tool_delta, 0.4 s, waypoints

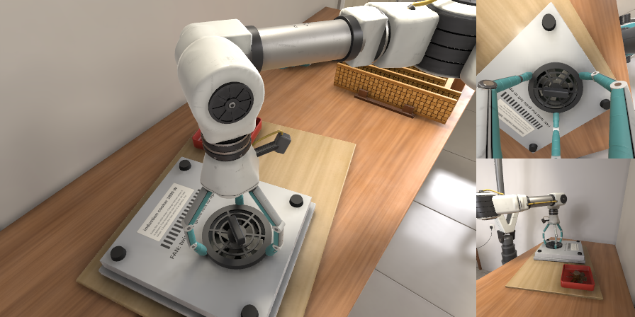R -30 485 294, 0 100 -1, -5 -1 -100, 109, tips 0 -61 199, 52 31 199, -53 32 199. Camera 553, -4 72 69, 100 6 0

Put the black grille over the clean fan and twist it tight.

R500501501500501518485t500546493i441467484m559462484
